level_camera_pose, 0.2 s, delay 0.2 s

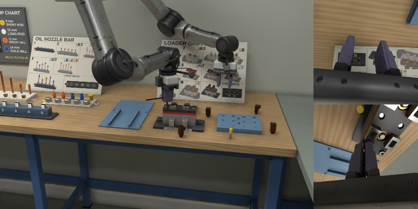R 42 468 1299, 0 100 0, 40 0 -92, 5. L 296 450 1434, 0 100 -1, -95 0 32, 38. Base. Camera 573, 0 36 93, 100 0 0
R510617575500600500540500408005 L574612608500600499405500532038 B500500500

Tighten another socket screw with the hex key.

R510617575500600500526500403000
